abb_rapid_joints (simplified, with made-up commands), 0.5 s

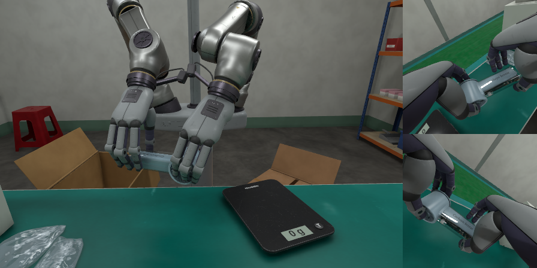R joints -19 48 95 -82 34 94, 659 -80 869, -1 0 -100, 98 -19 -1, 54, tips 17 15 137, 26 86 138, 5 86 138, -15 87 134. L joints -16 58 61 -3 34 4, 683 22 864, -18 -28 -94, -95 29 9, 50, tips 16 -18 137, 25 -84 138, 5 -84 138, -15 -84 134. Camera 1117 69 1090, -94 -4 -35, -3 100 -2
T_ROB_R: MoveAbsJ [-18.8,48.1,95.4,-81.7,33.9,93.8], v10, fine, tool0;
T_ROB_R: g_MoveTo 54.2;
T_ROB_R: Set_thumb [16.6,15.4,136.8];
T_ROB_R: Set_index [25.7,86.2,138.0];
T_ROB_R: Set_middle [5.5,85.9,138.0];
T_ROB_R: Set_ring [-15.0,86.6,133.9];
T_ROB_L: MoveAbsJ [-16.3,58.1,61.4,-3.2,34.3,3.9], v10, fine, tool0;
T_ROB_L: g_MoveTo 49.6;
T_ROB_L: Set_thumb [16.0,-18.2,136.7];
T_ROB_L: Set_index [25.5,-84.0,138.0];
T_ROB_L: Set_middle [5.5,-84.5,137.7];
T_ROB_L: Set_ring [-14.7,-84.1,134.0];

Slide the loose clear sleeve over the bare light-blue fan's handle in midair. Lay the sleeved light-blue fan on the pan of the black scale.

T_ROB_R: MoveAbsJ [-15.0,38.6,100.0,-76.6,32.5,84.2], v200, fine, tool0;
T_ROB_R: g_MoveTo 53.2;
T_ROB_R: Set_thumb [16.4,15.7,136.8];
T_ROB_R: Set_index [25.7,86.4,138.0];
T_ROB_R: Set_middle [5.5,86.8,137.9];
T_ROB_R: Set_ring [-15.1,86.8,133.9];
T_ROB_L: MoveAbsJ [-8.6,53.0,68.7,-2.7,30.7,-1.0], v200, fine, tool0;
T_ROB_L: g_MoveTo 35.0;
T_ROB_L: Set_thumb [19.7,-67.1,118.8];
T_ROB_L: Set_index [23.5,-55.1,129.9];
T_ROB_L: Set_middle [5.5,-68.5,132.7];
T_ROB_L: Set_ring [-13.7,-76.5,132.8];
